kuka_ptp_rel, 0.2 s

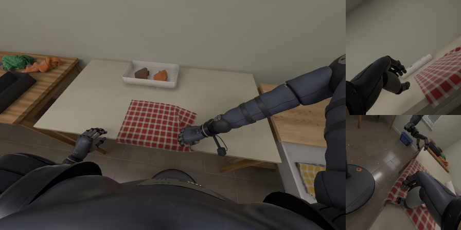R joints 101 24 -146 121 2 -1 67, 316 -40 879, -1 6 -100, -18 98 6, 26, tips 15 26 125, 21 67 125, 4 68 125, -13 68 121, -27 70 109. L joints -21 86 -65 105 -105 -82 163, 292 399 894, 78 -21 -59, -57 16 -81, 26, tips 15 -26 124, 21 -67 125, 4 -67 125, -12 -68 122, -28 -70 109. Torso joints 765. Base. Head 8 58. Camera 118 10 1462, 53 7 -85, 14 -99 0

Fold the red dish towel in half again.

R: PTP_REL {A1 0.15, A2 -1.59, A3 0.59, A4 0.10, A5 0.98, A6 -1.24, A7 0.78}
R: GRIP(26.3)
L: PTP_REL {A1 1.29, A2 3.52, A3 1.34, A4 4.40, A5 4.01, A6 4.11, A7 -1.00}
